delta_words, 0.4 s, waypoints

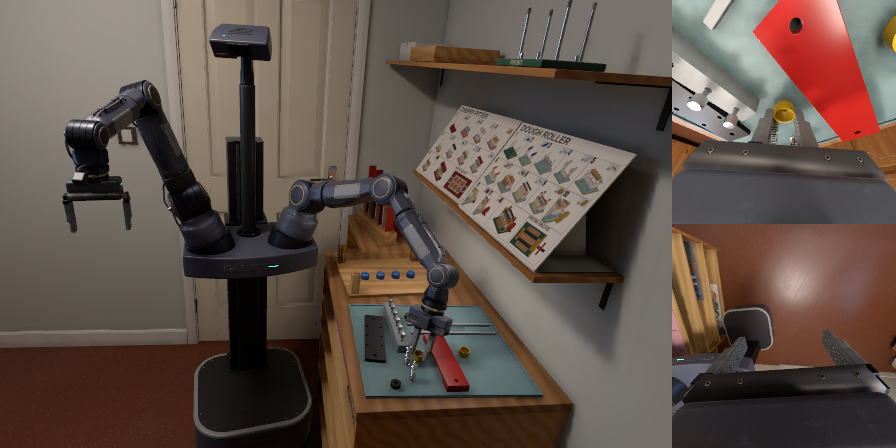R -555 423 958, 0 100 0, -96 0 -29, 110. L 278 740 937, -21 94 -27, 79 0 -62, 29. Base. Camera 772, 2 37 93, 100 -7 0

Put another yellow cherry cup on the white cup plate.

L up 13 away 1 close 9 B500500500
